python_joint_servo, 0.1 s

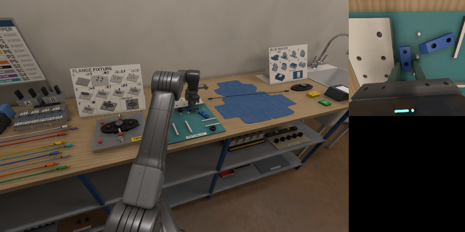R joints 39 67 33 0 80 57, 585 -503 26, -1 0 -100, -100 10 1, 34. Torso joints 454. Camera -91 -41 627, 69 -34 -63, -45 -89 0
arm.servo_j([0.673, 1.176, 0.579, -0.002, 1.389, 0.996])
arm.gripper.move(0.034)
torso.move(0.454)

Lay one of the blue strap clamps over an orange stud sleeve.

arm.servo_j([0.672, 1.178, 0.576, -0.002, 1.392, 1.006])
arm.gripper.move(0.014)
